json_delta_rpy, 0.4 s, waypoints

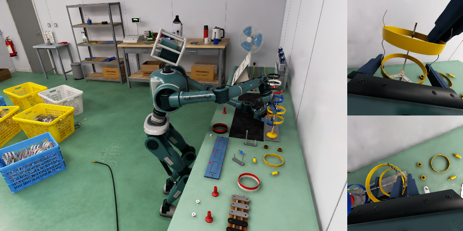R 693 -168 213, 43 -25 -87, -41 -91 5, 15. L 718 -123 135, 77 -63 -10, -63 -77 1, 110. Base. Camera 224 -1456 887, -11 87 -47, 99 9 -6

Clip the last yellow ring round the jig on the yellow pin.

{"right": {"position": {"x": -0.3, "y": 0.2, "z": 17.2}}, "left": {"position": {"x": -17.5, "y": 14.3, "z": 1.7}, "rotation": {"roll": 0.0, "pitch": 0.1, "yaw": 0.1}}, "base": {"forward": -0.1, "left": -0.1, "turn_left": 0.0}}
